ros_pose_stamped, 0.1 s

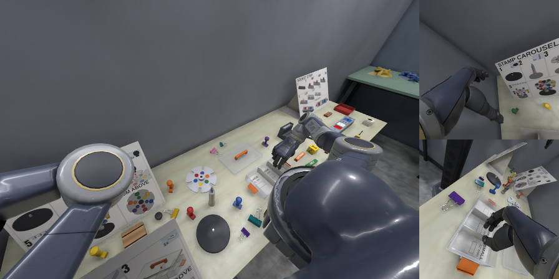R 284 -594 75, -1 6 -100, 2 100 6, 16, tips 15 31 124, 24 62 125, 6 62 125, -10 40 65, -21 40 58. L 433 318 374, 0 1 -100, -94 -34 0, 96, tips 15 12 123, 21 -106 124, 4 -106 125, -13 -107 122, -28 -104 102. Base. Camera 101 -50 669, 60 -42 -68, -57 -82 0
right_pose: {position: {x: 0.2841, y: -0.5942, z: 0.0747}, orientation: {x: -0.010, y: -1.000, z: -0.028, w: 0.004}}
right_gripper: {position: 0.0160}
right_thumb: {thumb_x: 0.0145, thumb_y: 0.0313, thumb_z: 0.1238}
right_index: {index_x: 0.0242, index_y: 0.0621, index_z: 0.1254}
right_middle: {middle_x: 0.0060, middle_y: 0.0623, middle_z: 0.1250}
right_ring: {ring_x: -0.0100, ring_y: 0.0404, ring_z: 0.0651}
right_little: {little_x: -0.0213, little_y: 0.0397, little_z: 0.0577}
left_pose: {position: {x: 0.4333, y: 0.3182, z: 0.3742}, orientation: {x: -0.818, y: 0.576, z: 0.001, w: 0.003}}
left_gripper: {position: 0.0960}
left_thumb: {thumb_x: 0.0151, thumb_y: 0.0120, thumb_z: 0.1231}
left_index: {index_x: 0.0211, index_y: -0.1057, index_z: 0.1242}
left_middle: {middle_x: 0.0040, middle_y: -0.1062, middle_z: 0.1253}
left_ring: {ring_x: -0.0125, ring_y: -0.1069, ring_z: 0.1215}
left_little: {little_x: -0.0281, little_y: -0.1044, little_z: 0.1022}
base: {forward: 0.0000, left: 0.0000, turn_left: 0.000}

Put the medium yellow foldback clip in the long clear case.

right_pose: {position: {x: 0.2840, y: -0.5933, z: 0.0927}, orientation: {x: -0.010, y: -1.000, z: -0.029, w: 0.004}}
right_thumb: {thumb_x: 0.0145, thumb_y: 0.0312, thumb_z: 0.1239}
right_index: {index_x: 0.0244, index_y: 0.0624, index_z: 0.1254}
right_middle: {middle_x: 0.0060, middle_y: 0.0624, middle_z: 0.1250}
right_ring: {ring_x: -0.0100, ring_y: 0.0404, ring_z: 0.0653}
right_little: {little_x: -0.0217, little_y: 0.0398, little_z: 0.0591}
left_pose: {position: {x: 0.4334, y: 0.3182, z: 0.3740}, orientation: {x: -0.818, y: 0.576, z: 0.001, w: 0.003}}
base: {forward: -0.0002, left: -0.0001, turn_left: 0.000}
